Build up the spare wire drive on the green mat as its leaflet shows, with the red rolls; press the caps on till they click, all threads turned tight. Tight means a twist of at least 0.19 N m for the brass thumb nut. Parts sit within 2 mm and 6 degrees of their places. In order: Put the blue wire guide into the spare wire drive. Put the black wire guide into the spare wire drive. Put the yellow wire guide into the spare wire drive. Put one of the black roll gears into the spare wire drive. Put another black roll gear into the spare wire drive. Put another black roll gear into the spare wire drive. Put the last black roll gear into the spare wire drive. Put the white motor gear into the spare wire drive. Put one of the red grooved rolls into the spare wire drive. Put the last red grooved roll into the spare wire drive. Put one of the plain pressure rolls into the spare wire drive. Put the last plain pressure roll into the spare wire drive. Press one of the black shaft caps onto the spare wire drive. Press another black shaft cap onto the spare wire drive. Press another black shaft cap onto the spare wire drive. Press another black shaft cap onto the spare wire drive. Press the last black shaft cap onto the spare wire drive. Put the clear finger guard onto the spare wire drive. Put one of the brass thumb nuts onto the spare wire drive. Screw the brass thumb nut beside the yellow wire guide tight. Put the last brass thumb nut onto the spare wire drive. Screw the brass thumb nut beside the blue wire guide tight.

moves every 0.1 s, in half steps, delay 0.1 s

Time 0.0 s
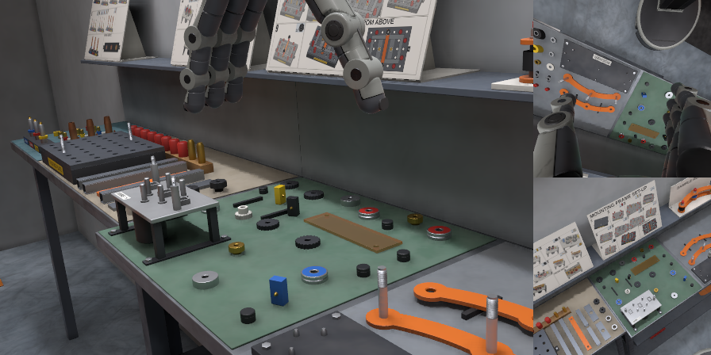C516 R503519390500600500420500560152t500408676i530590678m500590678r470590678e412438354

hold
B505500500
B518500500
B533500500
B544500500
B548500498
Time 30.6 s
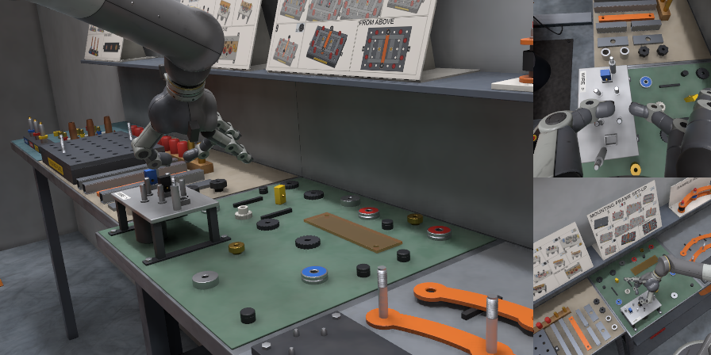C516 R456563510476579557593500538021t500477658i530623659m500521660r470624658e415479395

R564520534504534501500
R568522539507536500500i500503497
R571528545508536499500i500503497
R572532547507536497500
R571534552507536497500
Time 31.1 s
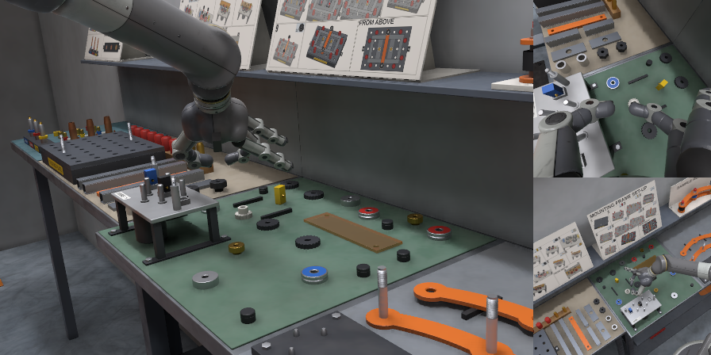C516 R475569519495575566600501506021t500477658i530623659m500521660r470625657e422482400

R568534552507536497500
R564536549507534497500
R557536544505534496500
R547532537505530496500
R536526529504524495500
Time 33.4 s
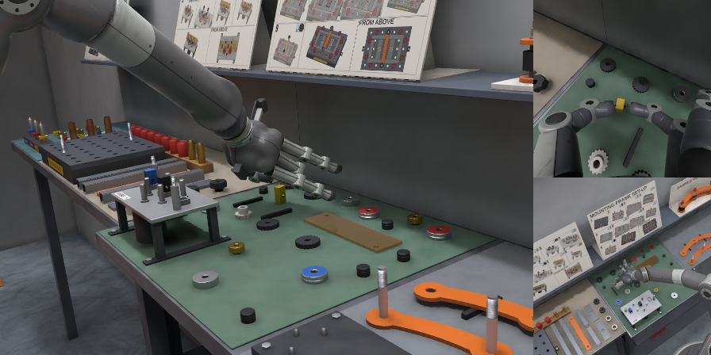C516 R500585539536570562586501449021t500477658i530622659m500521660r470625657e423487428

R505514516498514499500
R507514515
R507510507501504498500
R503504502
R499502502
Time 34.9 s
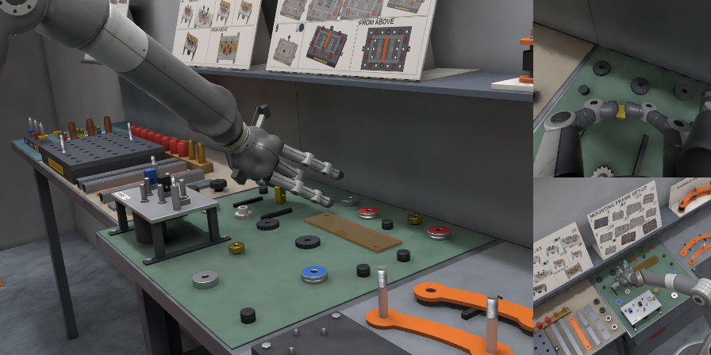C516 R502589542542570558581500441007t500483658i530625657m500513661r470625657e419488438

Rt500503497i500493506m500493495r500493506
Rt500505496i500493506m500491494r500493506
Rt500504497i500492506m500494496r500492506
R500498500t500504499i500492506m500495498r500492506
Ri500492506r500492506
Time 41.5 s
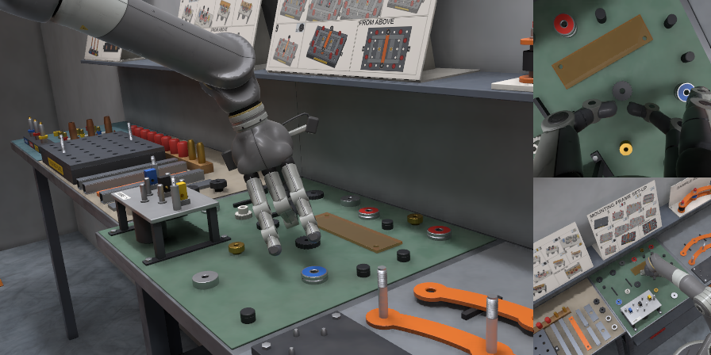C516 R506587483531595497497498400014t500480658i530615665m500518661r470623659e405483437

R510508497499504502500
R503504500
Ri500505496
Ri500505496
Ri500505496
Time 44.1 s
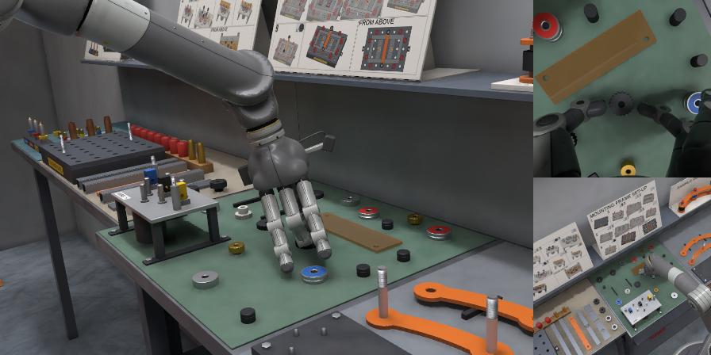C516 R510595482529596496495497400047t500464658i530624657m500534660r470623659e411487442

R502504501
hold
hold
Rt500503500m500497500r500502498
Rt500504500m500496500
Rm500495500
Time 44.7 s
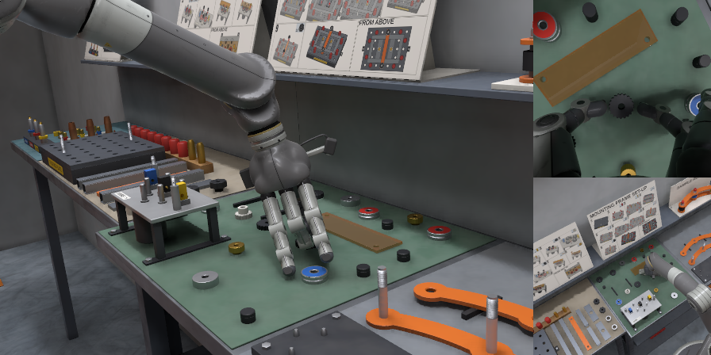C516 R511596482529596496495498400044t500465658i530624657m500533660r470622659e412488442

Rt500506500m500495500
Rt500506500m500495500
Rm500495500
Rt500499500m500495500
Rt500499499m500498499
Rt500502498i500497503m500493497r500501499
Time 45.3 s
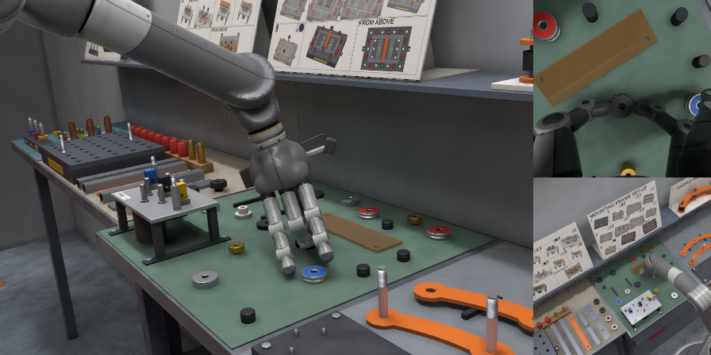C516 R511596482529596496495498400032t500470659i530624657m500526661r470622660e412488442

Rt500507496i500493506m500489494r500497502
Rt500509496m500486493r500493505
Ri500492506r500492506
R499498502t500511496i500492506m500484493r500493505
R499496502i500492506r500494505
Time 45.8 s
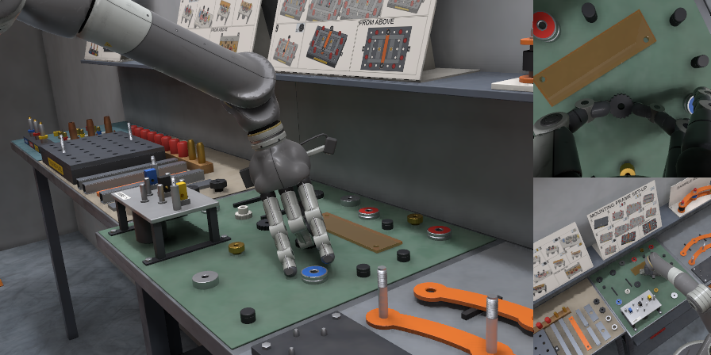C516 R511595482529596496495497400032t500470658i530616664m500525660r470615665e412488442

R499494502i500492505r500495504
R499488502i500492505
R493482503503502500500i500492505r500496502
R479470505503506500500i500492505
R461460509500510500500
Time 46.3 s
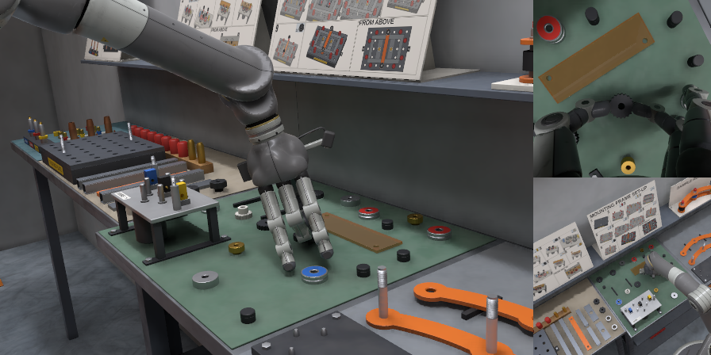C516 R509592482529596496493498400032t500471659i530604672m500526661r470606671e411487442

R441452516500516500500
R427448519500520500500
R421444520499520502500
R422440522499518502500
R425436525499518502500
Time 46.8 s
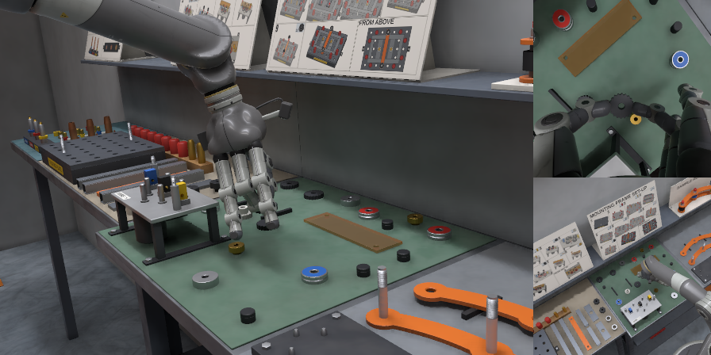C516 R492578487528596492478499402032t500471659i530600675m500526661r470602674e399481436

R425434525499518502500
R426438528500518503500
R424446534500520503500
R420464538499522502500
R419486543499522502500
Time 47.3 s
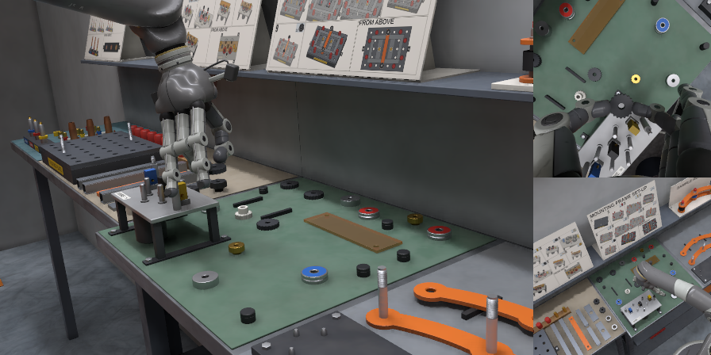C516 R471562495525596489461500408032t500471659i530599675m500526661r470602674e390477430

R433508538499520502500
R452522529499514502500
R473524517500508500500
R487520508500504500500
R494510501
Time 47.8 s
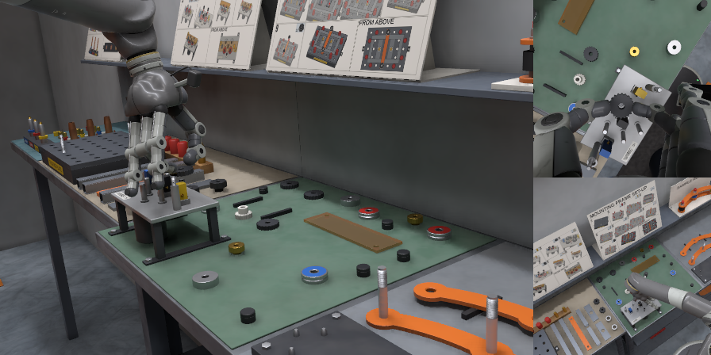C516 R457565502524596485449499414032t500471659i530599675m500526661r470602674e387478433

hold
hold
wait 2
R502500501
R503500500
R503506500
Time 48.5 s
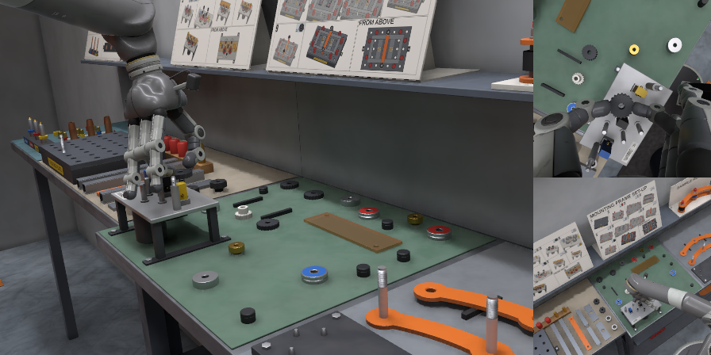C516 R457566503523596485449499414032t500471659i530599675m500526661r470602674e387478433

R500510500
R500512500
R500512500
R500514500
R500512500
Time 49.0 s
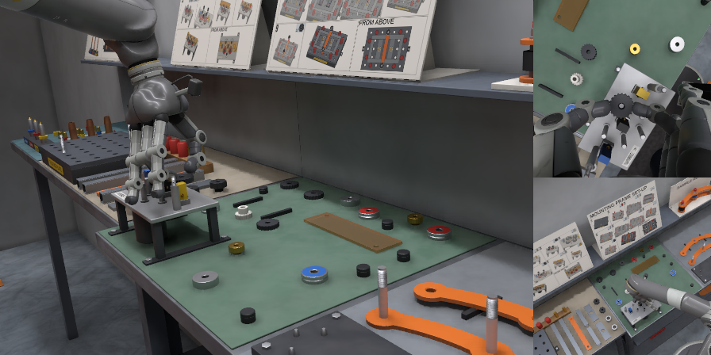C516 R457569502523596485448499414031t500471659i530599675m500526661r470602674e387478434

R500506500
R500502500
hold
hold
Rt500507496m500488494r500505497
Rt500503499m500496498r500502499
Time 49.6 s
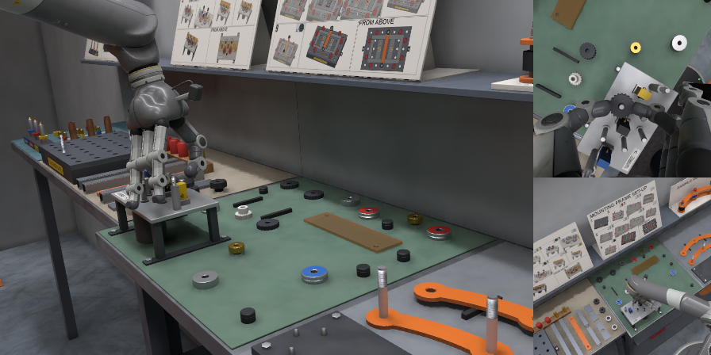C516 R457571503523596485449499414032t500471659i530599675m500526661r470602674e387478435

Rt500499500m500501500r500501500
Rt500498500m500502500r500499500
Rt500496500m500504500
Rt500497500i500508495r500508495
Rt500499500i500514491r500515490
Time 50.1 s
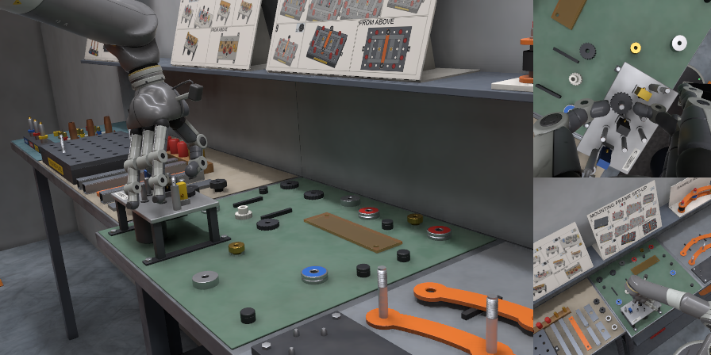C516 R457571502523596485449499414036t500469659i530600675m500528661r470602674e387478435

Ri500515490r500515490
Ri500515489m500500499r500511492
R500490500i500512490r500510492
R501480498500496500500i500509493
R502470497500488500500r500505495
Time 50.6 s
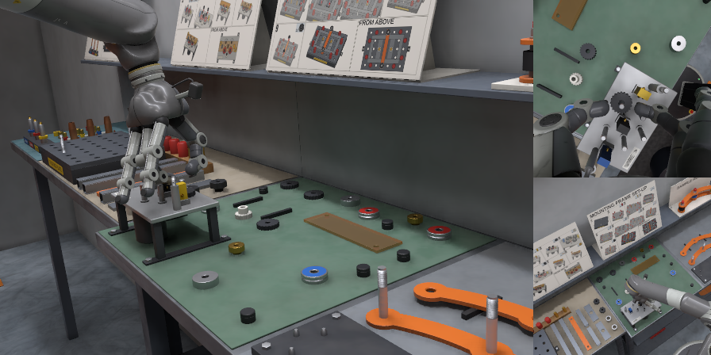C516 R457569502523596485449499414038t500468658i530620660m500529660r470621661e387478434

R505466496498480499500t500501499i500503498
R506470495498472499500r500502498
R509476494500468497500r500505496
R512484494498466496500r500505496
R511490495498464496500
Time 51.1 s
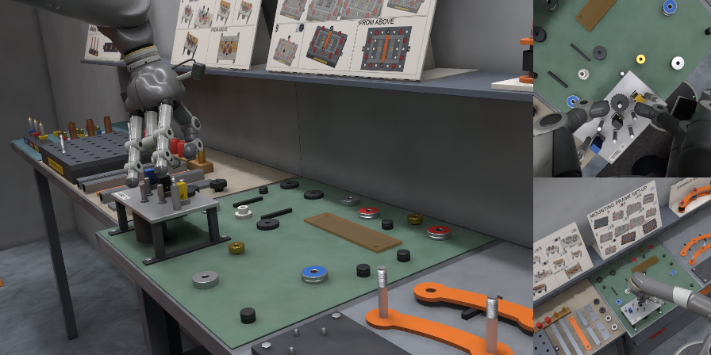C516 R459562501528596490471499404037t500469658i530625657m500529660r470623659e387476428

R512498497500464497500
R515502496500464497500
R520508497498464496500
R523512499498466496500
R526520502501466496500
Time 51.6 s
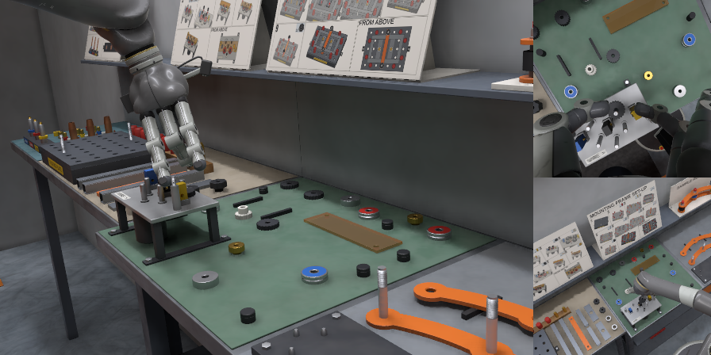C516 R464562500533594499505497400037t500469658i530625657m500529660r470623658e387475422

R530526502501464496500
R535532503501464496500
R537538507502466494500
R540542507502466494500
R541542508501464496500
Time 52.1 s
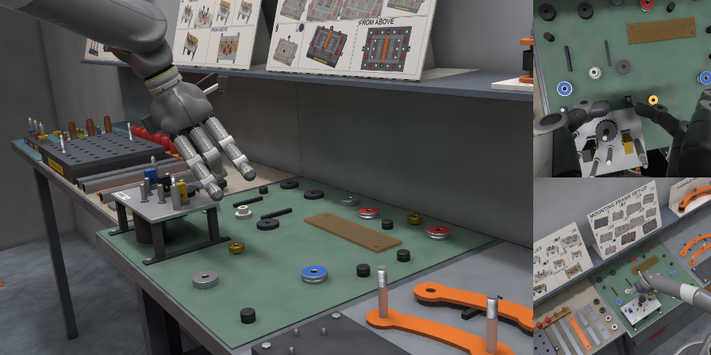C516 R473571502535593511538496408037t500469658i530625657m500529660r470623658e389475422

R543542509502464497500
R545542510502464497500
R544540507502464497500
R543540509504466498500
R537534507504472498500
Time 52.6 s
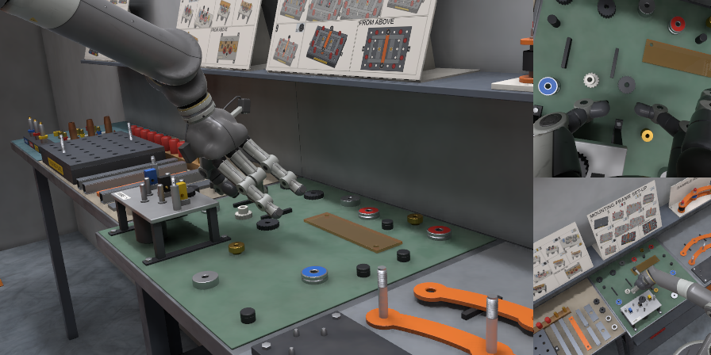C516 R485582505532592523567495426037t500469658i530625657m500529660r470623658e395477428

R531530505501476498500
R520524502501484498500
R512518504503492500500
hold
R500502500
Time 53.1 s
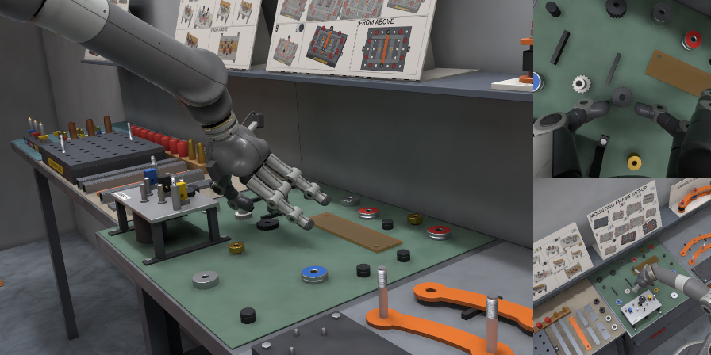C516 R491589506528591529578495438037t500469658i530625657m500529660r470623658e403480432

R501500498500500500500
hold
R500500500
hold
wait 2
R502504501t500495500m500505500
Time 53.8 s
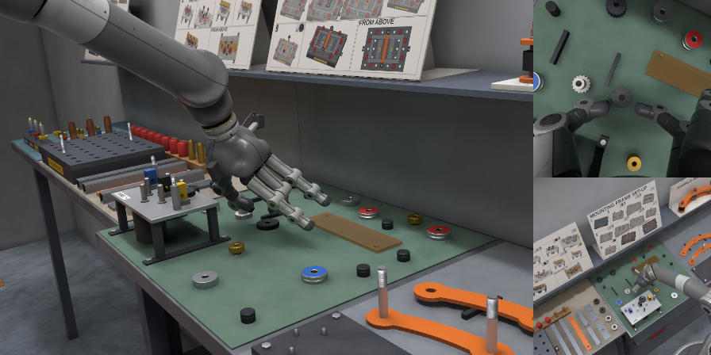C516 R491589506528591529578495438037t500469658i530625657m500529660r470623658e403480432

R505512504
R507522507
R510530510
R509526509
R505516506
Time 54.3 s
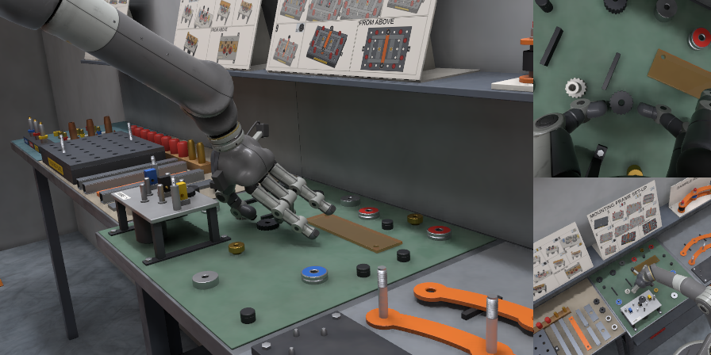C516 R493595507528592529578495438046t500464657i530625657m500534660r470623658e405482434

R500506503
hold
R500500500
hold
Rt500503500m500496500
Rm500495500
Rm500495500
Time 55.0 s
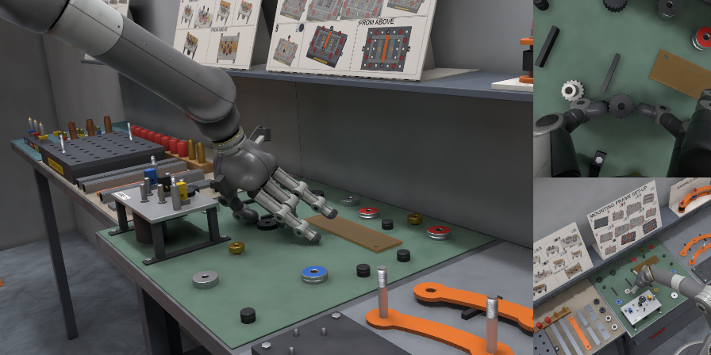C516 R494596508528591529578495438044t500465657i530625657m500533660r470623658e407483436

Rt500506500m500495500
Rm500495500
Rm500495500
Rt500499500m500495500
Rt500499500m500498499r500501499
Rt500503498i500497503m500493496r500498501
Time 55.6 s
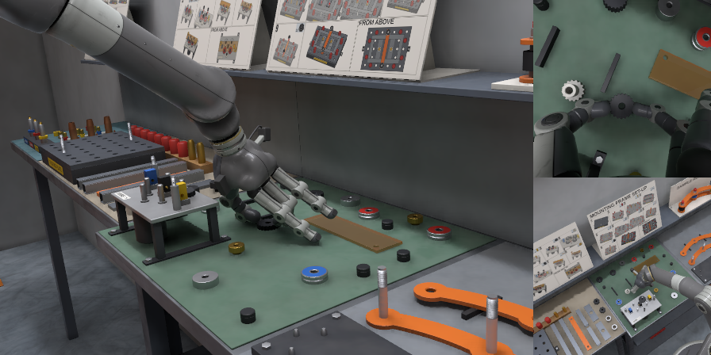C516 R494596508528591529578495438032t500470658i530625657m500526660r470623658e407483436

Rt500507497i500493506m500488494r500494505
Rt500508497i500491508m500486494r500492506
Rt500510497i500492506m500485494r500492507
R499498502t500510496i500492506r500491506
R498496503i500493505r500492506
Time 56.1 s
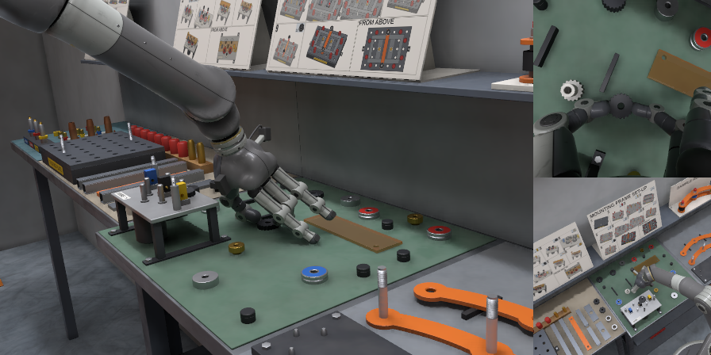C516 R494596508529591528578494438032t500470658i530616664m500525660r470617664e406483436

R498494503i500497502m500485493r500492506
R497488500502498501500r500492505
R494482501502496501500
R486470502502492501500
R476458505502486501500t500507497i500502498m500489496r500493504
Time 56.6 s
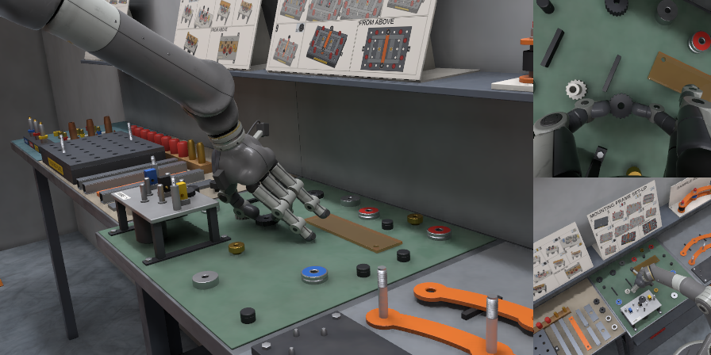C516 R493593508528591529579495439031t500470658i530605672m500525660r470607670e405482435

R463446507500480503500t500505498m500493497r500492505
R453442508500474503500t500506497m500491496r500492504
R443442510500470503500t500507497m500490495r500496502
R439444513499468502500t500508497m500488495
R435446515499466502500t500509496m500487494r500497501
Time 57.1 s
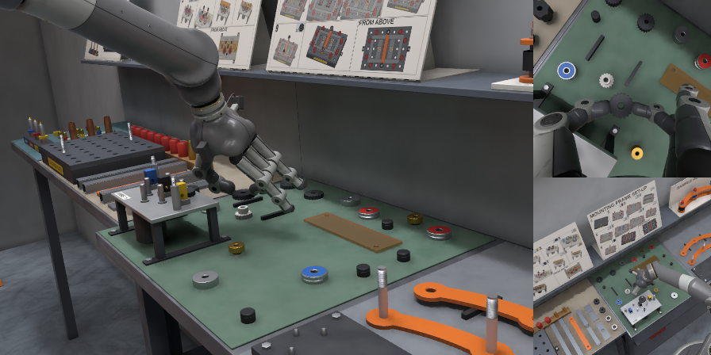C516 R482579510520591535590496457031t500470658i530602674m500525661r470598675e400478426

R431448514499466504500t500510496m500485493r500498501
R426452513499468504500t500510495r500498501
R425460515499468502500r500498501
R425472515499468502500
R435482512498470503500
